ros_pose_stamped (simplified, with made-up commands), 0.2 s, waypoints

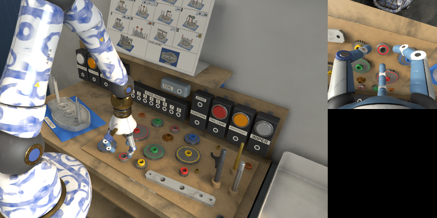R 389 -11 66, -1 0 -100, 29 96 -1, 56, tips 0 -36 147, 31 18 147, -31 18 147. Base. Camera -122 -467 685, 72 43 -55, 54 -84 7
pose: {position: {x: 0.3889, y: -0.0108, z: 0.0664}, orientation: {x: -0.147, y: -0.989, z: 0.002, w: 0.003}}
gripper: {position: 0.0563}
thumb: {thumb_x: 0.0000, thumb_y: -0.0365, thumb_z: 0.1467}
index: {index_x: 0.0308, index_y: 0.0181, index_z: 0.1468}
middle: {middle_x: -0.0313, middle_y: 0.0181, middle_z: 0.1468}
base: {forward: 0.0000, left: 0.0000, turn_left: 0.000}

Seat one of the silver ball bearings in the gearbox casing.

pose: {position: {x: 0.3894, y: -0.0111, z: 0.0623}, orientation: {x: -0.147, y: -0.989, z: 0.001, w: 0.000}}
gripper: {position: 0.0569}
thumb: {thumb_x: 0.0000, thumb_y: -0.0370, thumb_z: 0.1471}
index: {index_x: 0.0311, index_y: 0.0183, index_z: 0.1469}
middle: {middle_x: -0.0316, middle_y: 0.0184, middle_z: 0.1464}
base: {forward: 0.0001, left: -0.0002, turn_left: 0.000}
